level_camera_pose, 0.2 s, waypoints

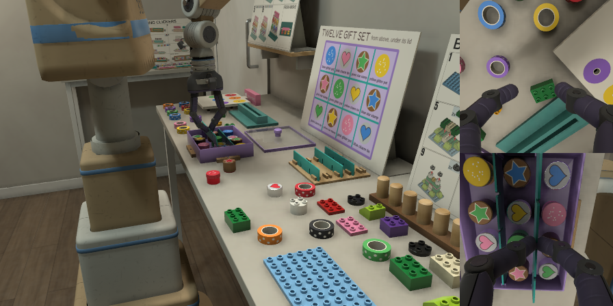R -71 298 1069, 1 100 -3, -97 1 -26, 0, tips 0 -7 145, 0 6 146. L -106 242 1450, 0 100 0, 44 0 90, 38, tips 0 27 146, 0 -27 147. Base. Camera 363, -2 33 94, 100 5 0
R482574517501600497403501474000t500500500i500500500 L473560613500600500544500590038t500500500i500500500 B500500500

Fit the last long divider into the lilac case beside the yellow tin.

R482575517500600499403500474000t500510495i500486493 L474560612500600500544500590037t500499500 B500501500
